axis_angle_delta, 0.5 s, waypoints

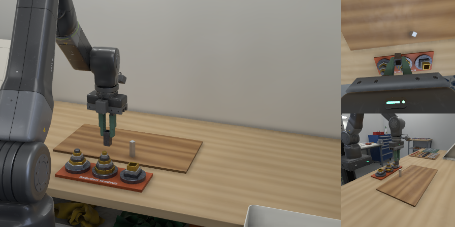R 557 21 911, 0 0 -100, -3 -100 0, 19. Base. Camera -599 -496 1476, 90 25 -37, 28 -96 3

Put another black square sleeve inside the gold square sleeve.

position: -5.6 -8.8 -0.1; rotation: -0.21 0.24 0.95 1.1; gripper: 1.0
base: 0.0 0.0 0.0
